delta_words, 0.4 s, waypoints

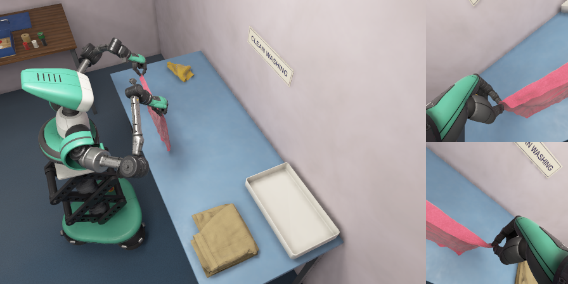R -233 1152 1122, 0 100 0, 91 0 42, 0, tips 10 45 121, 17 50 124, 6 45 63, -10 43 56, -22 42 51. L -369 1151 1422, 0 100 -1, -90 -1 -44, 0, tips 16 -39 123, 17 -53 124, 7 -45 62, -10 -43 56, -22 -42 51. Base. Camera 2320, 2 77 63, 100 -2 0

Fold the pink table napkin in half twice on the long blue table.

R right 0t509526487i505473483m500500500r500500500l500500500 L right 0t504469484i506527485m500500500r500500500l500500500 B500500500
